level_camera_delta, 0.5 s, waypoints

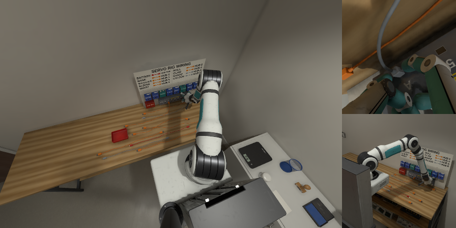R 148 895 808, -25 72 65, -26 -70 67, 38, tips 0 28 100, 20 -7 146, 16 22 108, -15 20 107, -17 -7 144. Camera 950, 0 83 56, 100 0 0

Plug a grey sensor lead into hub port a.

R504502481495504498501t500500500i499500501m500500500r500501500l502502501
